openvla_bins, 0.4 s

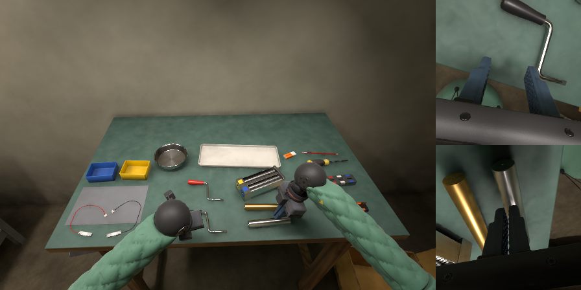R 211 246 791, -29 73 62, 10 67 -74, 4. L -92 273 743, 9 45 89, 97 -26 3, 42. Camera 757, 0 -74 -67

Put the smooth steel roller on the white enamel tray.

128 138 124 128 128 128 16 160 125 143 124 114 149 77
